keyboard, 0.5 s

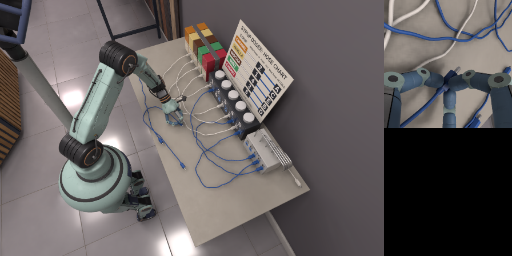R -72 1052 629, 45 76 -47, -38 -32 -87, 11, tips 0 -15 133, 8 5 130, -12 10 133. Base. Camera 1086, 0 87 49, 100 1 0

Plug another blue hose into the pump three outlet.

> r17 x11 thumb 0 -1 1
